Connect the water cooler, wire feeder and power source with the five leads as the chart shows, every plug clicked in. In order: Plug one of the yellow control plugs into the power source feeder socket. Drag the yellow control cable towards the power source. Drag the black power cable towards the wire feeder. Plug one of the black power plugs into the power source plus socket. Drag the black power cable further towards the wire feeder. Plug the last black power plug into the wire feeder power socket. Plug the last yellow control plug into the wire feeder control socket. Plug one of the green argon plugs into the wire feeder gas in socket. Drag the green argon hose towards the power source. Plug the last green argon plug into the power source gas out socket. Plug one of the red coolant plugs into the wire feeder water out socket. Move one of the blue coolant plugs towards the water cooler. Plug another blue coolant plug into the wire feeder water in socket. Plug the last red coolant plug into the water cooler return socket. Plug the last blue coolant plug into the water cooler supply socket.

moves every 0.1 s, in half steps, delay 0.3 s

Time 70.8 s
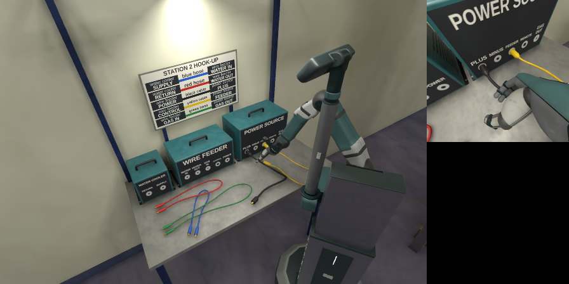C537 R550749524431571485528545585042t515519625i521575626m505575626e611625474

R498502460515466488500
R497500462517466489500
R498500460517466489500
R498502460517466489500
R498502460517466489500
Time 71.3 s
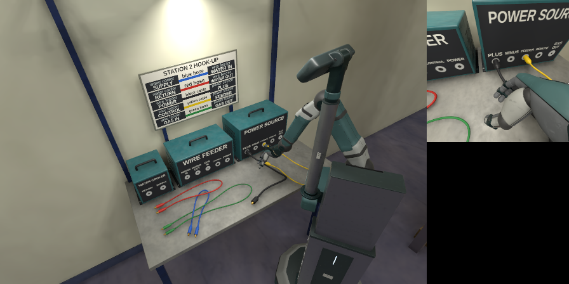C537 R550750514445580477503529596042t515519625i521575626m505575626e611623470

R498502460517466489500
R498500460517466489500
R496500459518466491500
R498502460517466492500
R498502460516466491500
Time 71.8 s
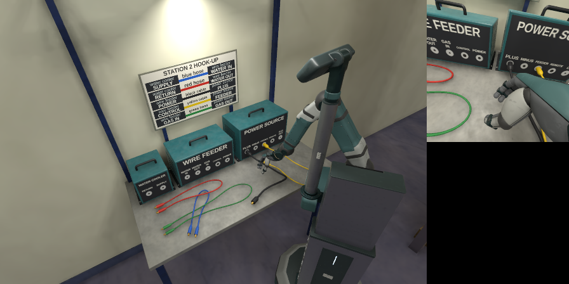C537 R551751504460588475475515596042t515519625i521575626m505575626e610621467

R498502460517466489500
R498502460518466491500
R498504460517466492500
R498508460517466492500
R498516460517466492500
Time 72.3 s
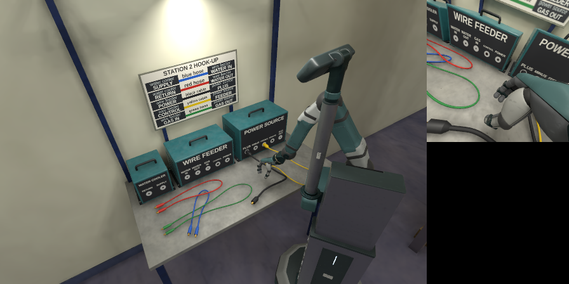C537 R551751494475595481448504585042t515519625i521575626m505575626e610620463

R496536466516472494500
R498566477509482497500
R499566487504490498500
R499538494
hold
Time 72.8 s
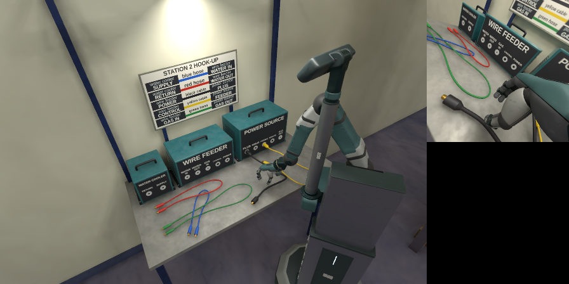C537 R551759486485598489428496569042t515519625i521575626m505575626e602625463

hold
hold
hold
R483516482500494500500t500505500i500494500m499494500
R467534466500488500500
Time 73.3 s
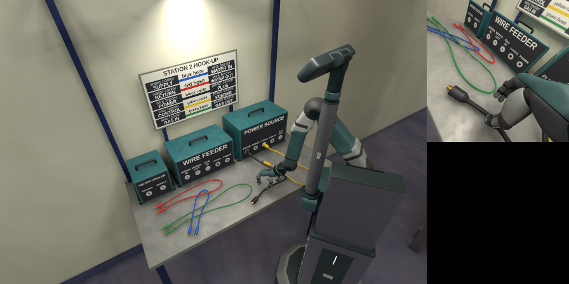C537 R551764485485598490426496568042t515519625i521575626m505575626e598628465

R464544464500488500500t500505500i500494500m500494500
R473544472500492500500t500504499i500497499m500498499
R487540484500496500500t501513497i500492498m500495498
R496536492t500501500i501500500m500499500
R499522497i500502501
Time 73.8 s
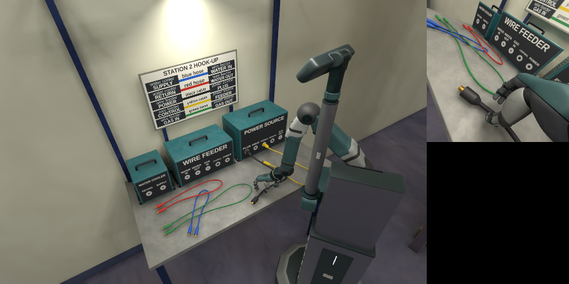C537 R545772479486598488422497562030t515524625i521568625m504569626e590635465

hold
R500500500m500501500
hold
R500500500t500505500i500494500m500494500
Rm500495500
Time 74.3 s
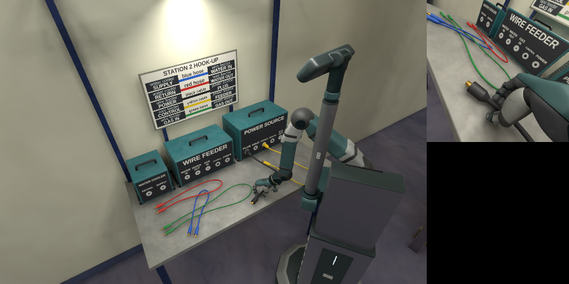C537 R545777478486598488421497561028t515526624i521568626m504568626e586640466

Rt500505500i500494500m500495500
R500500500500500500500t500505500i500494500m500494500
R500500500t500504500i500494500
Rt500504500i500493500m500494500
Rt500505500i500493500m500494500
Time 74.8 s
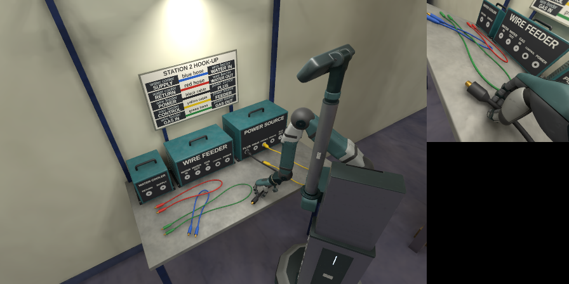C537 R545777478486598488421496561016t515531624i521561626m504562626e586640466

Rt500505500i500493500m500494500
Rt500506500i500492499m500494500
Rt500503499i500496498m500494499
Rm500493499
Rt501512497i499491497m500497498
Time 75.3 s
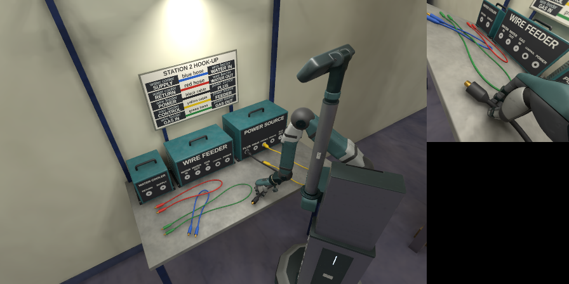C537 R544777479486598488421496561007t515533626i521556627m504553626e586639466

Rt502521494i499487495m501496497
Rt503529490i498483493m501494496
Rt503530490i498483493
Rm500492496
Rt503529490
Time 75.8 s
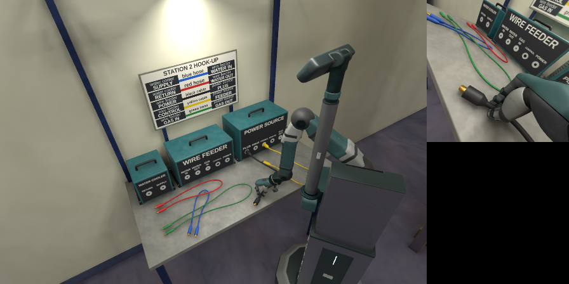C537 R545777479486598488421496561004t515532626i522550626m504552626e586640466

hold
R500498500
R500484500
R497468501
R488462511498506503500
